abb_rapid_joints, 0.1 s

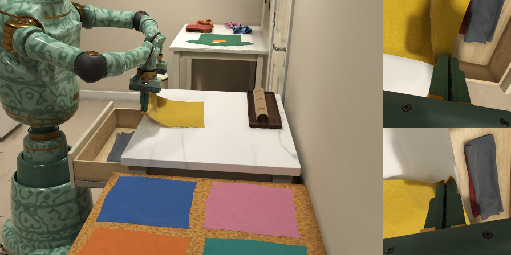R joints 87 30 -88 101 119 -109 15, 459 -108 897, -8 0 -100, -100 -1 8, 1. L joints 91 36 -93 108 118 -104 16, 440 140 898, -8 0 -100, -100 -2 8, 2. Torso joints 296. Base. Camera 791 -1621 1461, -9 92 -38, 99 11 2
T_ROB_R: MoveAbsJ [87.4,29.7,-88.0,100.8,119.1,-109.1,15.3], vmax, fine, tool0;
T_ROB_R: g_MoveTo 1.5;
T_ROB_L: MoveAbsJ [91.1,36.4,-93.2,108.0,118.4,-103.8,15.6], vmax, fine, tool0;
T_ROB_L: g_MoveTo 1.9;
Set_torso [296.5];
Set_base [0.0,0.0,0.0];

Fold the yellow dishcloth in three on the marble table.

T_ROB_R: MoveAbsJ [86.4,30.0,-89.1,101.6,121.4,-109.0,15.8], vmax, fine, tool0;
T_ROB_R: g_MoveTo 0.1;
T_ROB_L: MoveAbsJ [89.9,36.6,-94.3,109.2,119.7,-103.5,16.4], vmax, fine, tool0;
T_ROB_L: g_MoveTo 4.4;
Set_base [-0.1,0.1,0.0];
